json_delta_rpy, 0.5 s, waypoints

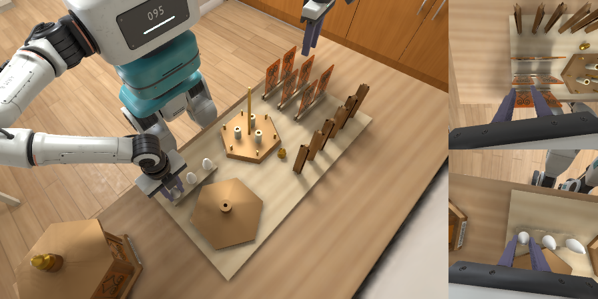R 410 -238 65, 0 0 -100, -5 100 0, 31. L 373 405 211, 0 0 -100, 18 -98 0, 40. Base. Camera 763 -265 781, -43 29 -85, 66 75 -8

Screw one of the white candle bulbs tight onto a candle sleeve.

{"right": {"position": {"x": 1.7, "y": 2.1, "z": 30.1}, "rotation": {"roll": 0.0, "pitch": 0.0, "yaw": 0.5}, "grip": 0.21}, "base": {"forward": -0.2, "left": 0.1, "turn_left": 0.0}}
